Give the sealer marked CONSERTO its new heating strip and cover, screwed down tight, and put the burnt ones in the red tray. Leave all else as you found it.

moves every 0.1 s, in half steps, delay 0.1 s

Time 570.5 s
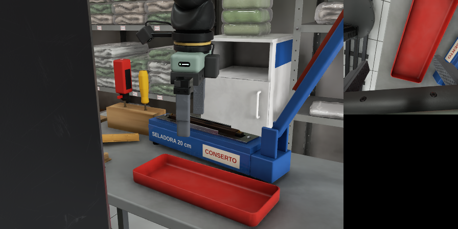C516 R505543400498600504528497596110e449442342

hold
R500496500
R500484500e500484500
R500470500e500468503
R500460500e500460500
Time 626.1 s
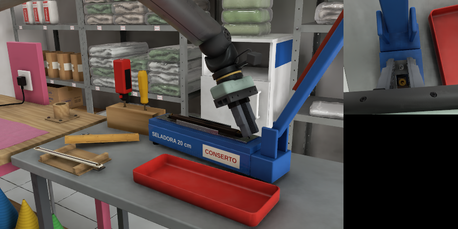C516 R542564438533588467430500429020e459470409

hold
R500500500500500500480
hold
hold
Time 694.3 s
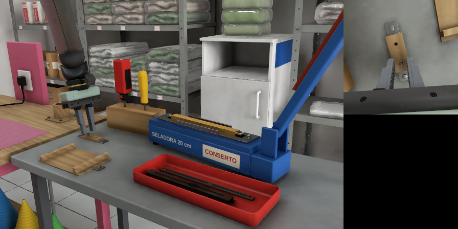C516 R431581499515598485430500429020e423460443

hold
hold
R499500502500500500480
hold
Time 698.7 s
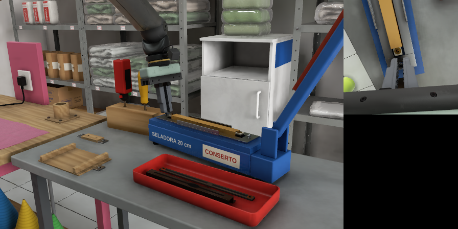C516 R492563487513598484420500440008e445464426

R499510502
R500510500
R500506500
hold
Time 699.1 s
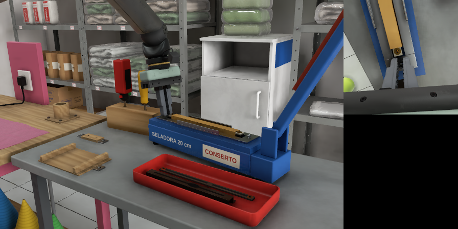C516 R492565487513598484420500439008e446465426

hold
R501500498500500500514
hold
hold
hold
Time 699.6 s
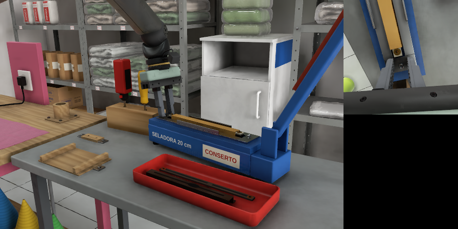C516 R492565487513598484420500440022e446466426

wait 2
R499472502
R498442503
R491420508
R481410518
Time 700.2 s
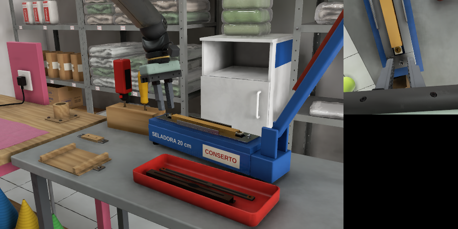C516 R492559487513598484420500439022e445462425

R464412535
R451424548
R442434557
R440438560498500499540
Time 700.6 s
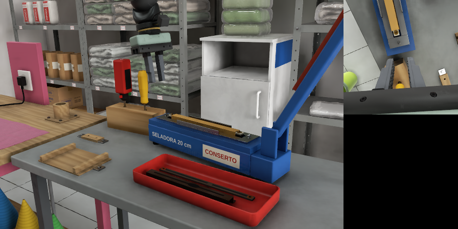C516 R484540494513598484420500439022e438455427

R437440560498498499540e469504534
R437446560497496498540
R440460560492490491520
R437478563485482486500
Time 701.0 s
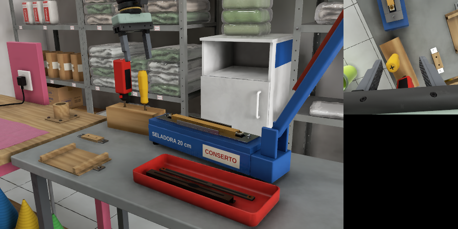C516 R471527508514597483421500438067e430455434

R445496556483478482500
R455506549482476481500
R459508544482476481500
R460510543483476480500
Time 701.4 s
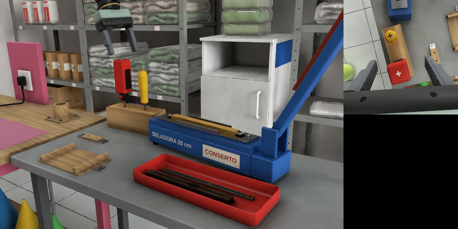C516 R458524520529592474432501426080e418463448

R468508533485480484500
R476506525488486489500
R489504514495492494500
hold
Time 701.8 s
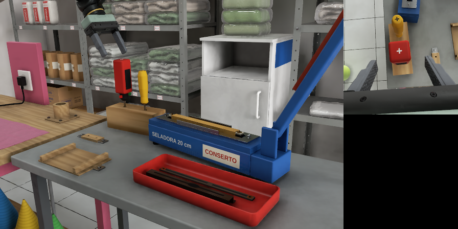C516 R451526528544584470444499417080e407473457

hold
hold
R505520496498500496500
R513542492496500492500
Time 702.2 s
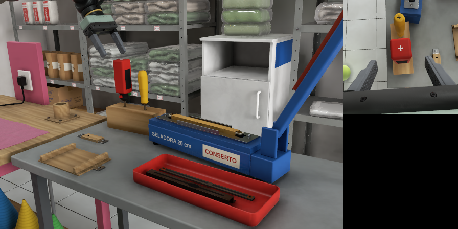C516 R450526528546584470445500416080e406473457

R520566490493500490500
R522578487491500486500
R522584487489500484500
R521584488491500486500
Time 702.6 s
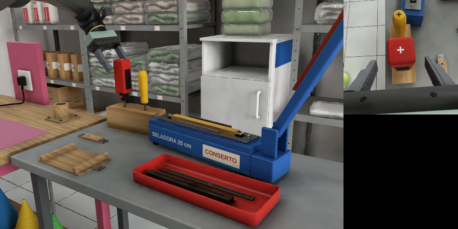C516 R455539526552578466445500416080e407478459

R517578490494500488500
R510570493496500492500
R502552491
R494534485
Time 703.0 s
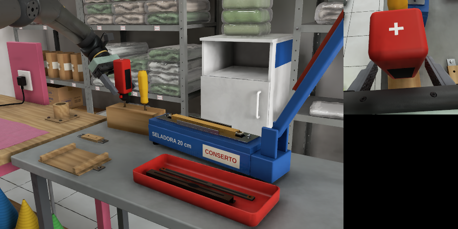C516 R458557524559571462445500416080e406489462

R490514483e512478494
R491502486
R492500487
R491498488
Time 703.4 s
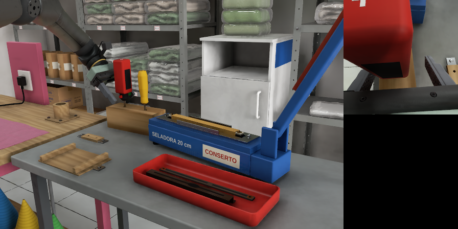C516 R457561521559571462445501416081e408486460

R500488503
R510472520500500503500
R510444520502500507500
R505422514506500509500
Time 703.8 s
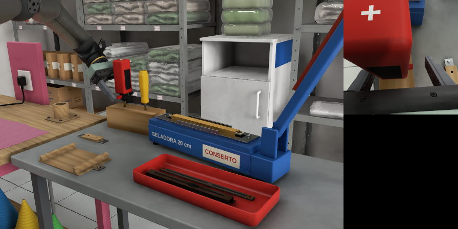C516 R457558522559571462445500416080e408485460

R504432508512500517500
R502462504516500525500
R500484503518500529500
R499498502518500529500
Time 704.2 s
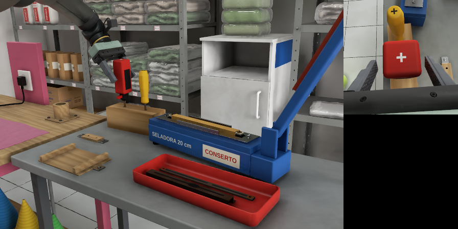C516 R458545524549581468445500416080e412476456

R499504502518500529500
R499506502518500529485
R499504502518500529500
R497504500520500530500
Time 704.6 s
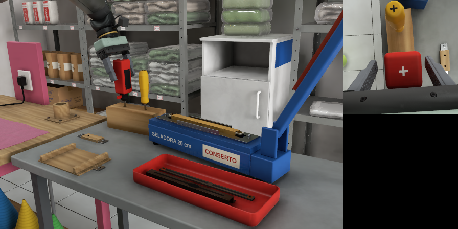C516 R457545524529594481445500416080e420469450

R497502500520500530500
R499502502517500528500
R499502502513500522500
R499502502512500517500
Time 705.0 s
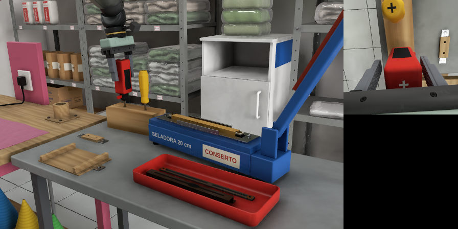C516 R457546524508600495446500416065e429467443

hold
hold
R500500500
hold
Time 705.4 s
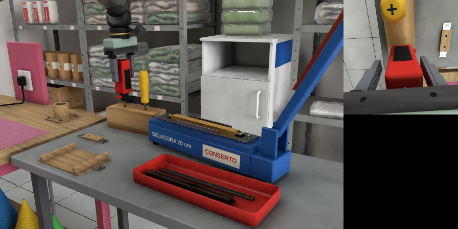C516 R457546525500600500446500416065e433466440

hold
hold
R500510500499502502500
R501518498500504503500
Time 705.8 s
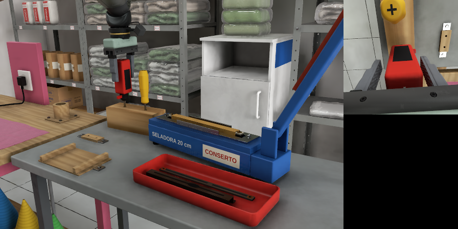C516 R457546525500600500445500416065e433466440

R501522498
R501518498500502500500
R500512500
hold
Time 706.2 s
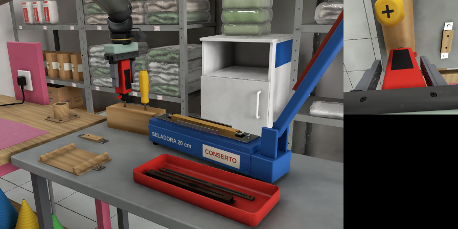C516 R457550524499600500444499417065e434468440

hold
R500498500500500500460
R500500500500500500460
R500500500500500500460
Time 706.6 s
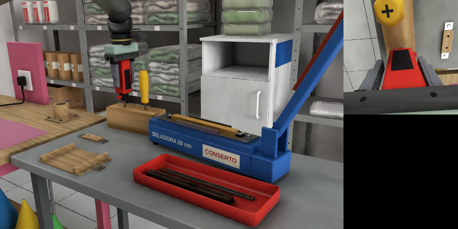C516 R457550524499600500444499417043e434468440

R500500500500500500490
R500500500500500500490
R500500500500500500490
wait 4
R500484500e504498495
R499466502
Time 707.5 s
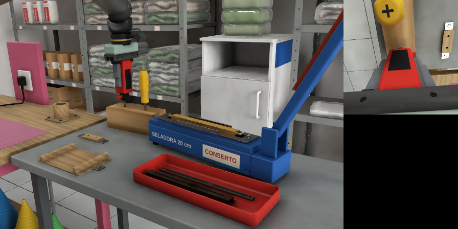C516 R457550524499600500444500417042e434468440

R500444503
R499428502
R500424500
R500426497
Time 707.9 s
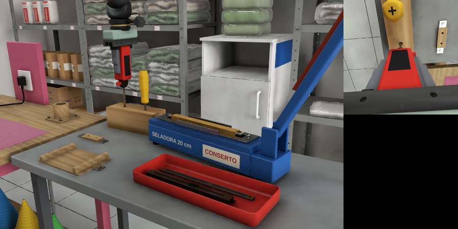C516 R457537525499600500444500417042e433465439

R493442490
R484458478
R472474461
R464486448
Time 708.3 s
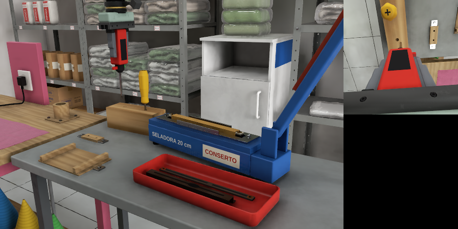C516 R454526521500600500444500417042e431457435

R464494448
R471498458
R484500478
hold
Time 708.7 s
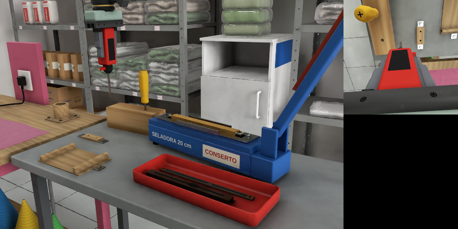C516 R447525511500600500444500417042e430445425

R500498500
hold
R501496498
R516498489
R534498475e517498480
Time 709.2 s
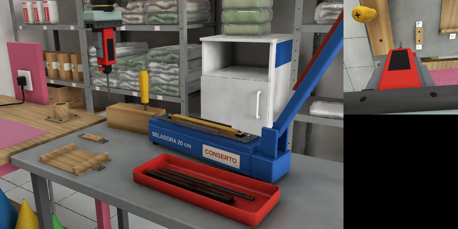C516 R447525510499600500444500417042e430444425

R554496461e526498469
R568496453
R573498450500502500500
R575498451498504499500
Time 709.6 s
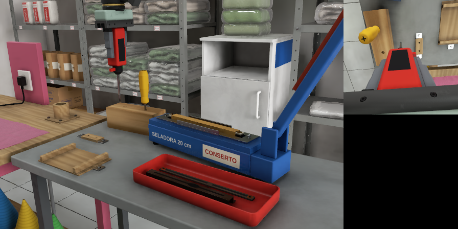C516 R458525503499600500444500417042e434444419

R578498456498508499500
R580498463500512500500
R582498467500516500500
R580498470501518498500
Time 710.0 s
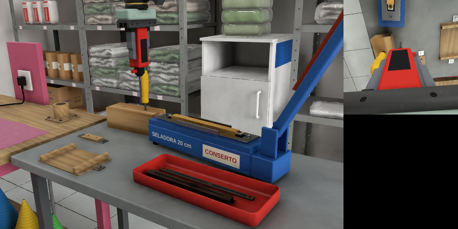C516 R476525493500600500439500421042e440445413

R562498477501514498500
R545498484500510500500
R523498492
hold
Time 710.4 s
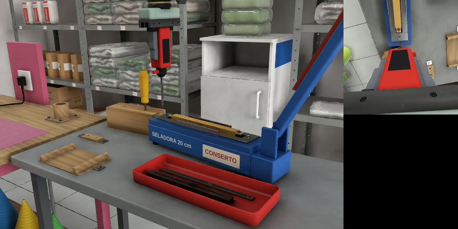C516 R490525488500600500430500428042e444449412

hold
hold
R500498500
R500506500
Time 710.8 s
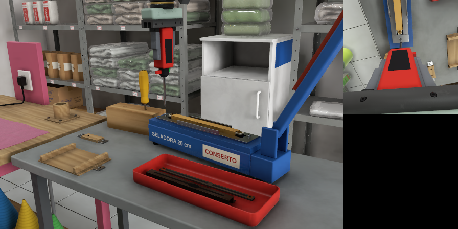C516 R491525488500600500430500428042e444449412

R500518500
R500526500
R500524500
R500518500
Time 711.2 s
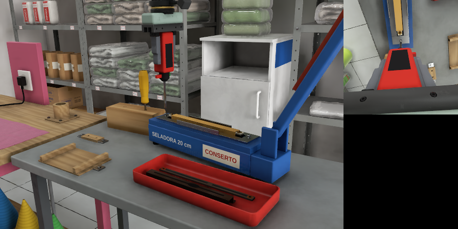C516 R491529488500600500430500428042e445450412

R500514500e508508499
R500516500
hold
hold
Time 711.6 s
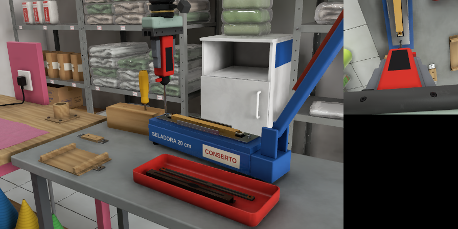C516 R491530488500600500430500428042e446451412

R500518500
hold
hold
hold
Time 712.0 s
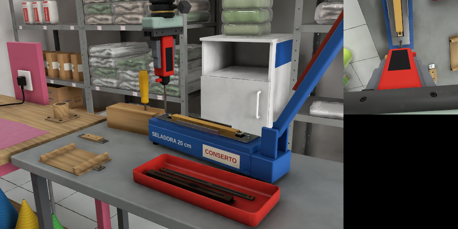C516 R491531487500600500430500428042e446451412

hold
hold
hold
hold
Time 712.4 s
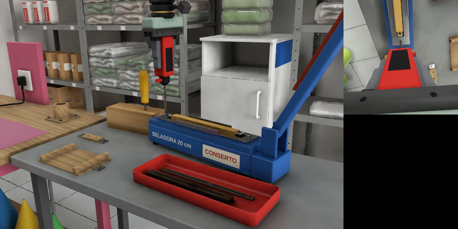C516 R491531487500600500430500428042e446451412

R500518500
hold
hold
hold
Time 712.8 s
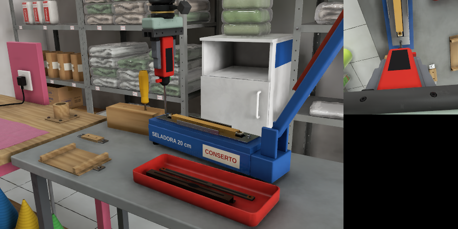C516 R491531487500600500430500428042e446451412

hold
hold
hold
R500516500
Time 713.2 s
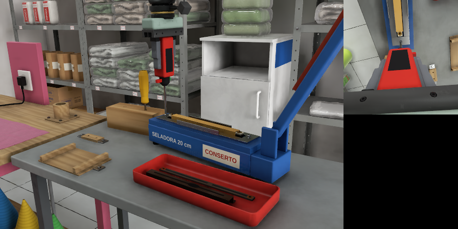C516 R491531487500600500430500428042e446451412

hold
R500516500
hold
hold
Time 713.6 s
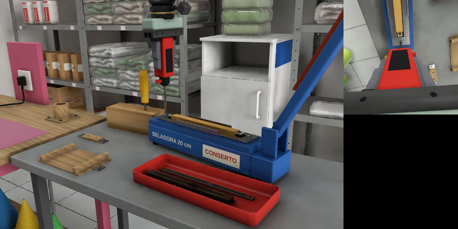C516 R491531487500600500430500428042e446451412

R500516500
hold
hold
hold
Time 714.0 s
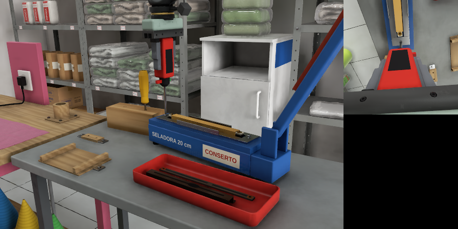C516 R491532487500600500430500428042e446452412

hold
hold
hold
hold
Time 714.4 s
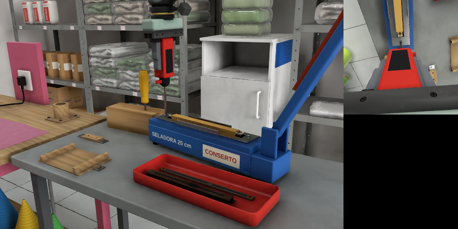C516 R491532487500600500431500428042e446452412

hold
hold
hold
hold
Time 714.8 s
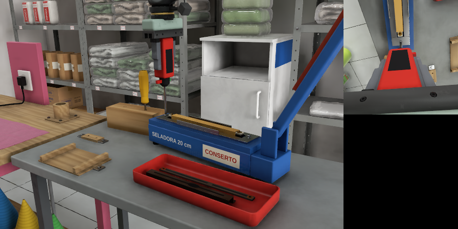C516 R491532487500600500432500427042e446452412

hold
hold
hold
hold
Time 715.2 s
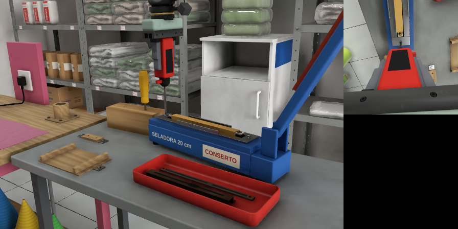C516 R491532487500600500431500427042e446452412

hold
R500510500500500500500
R500506500500496500500
R500502500
R500496500
R500478500
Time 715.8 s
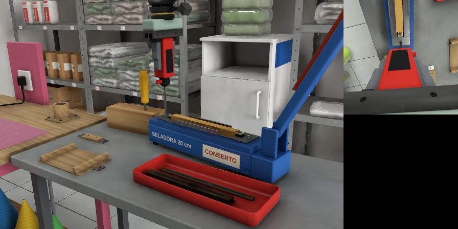C516 R491532487500600500433500426042e446451412

R502460497
R519456482
R540470463
R559484442
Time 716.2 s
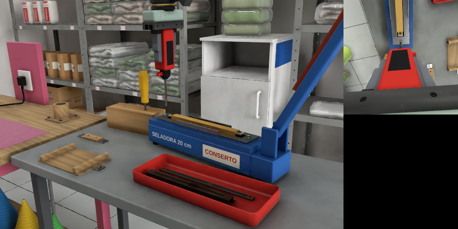C516 R493525486500600500433500426042e445450411

R567492431500502500500
R571500429
R570500430500502500500
R571500429
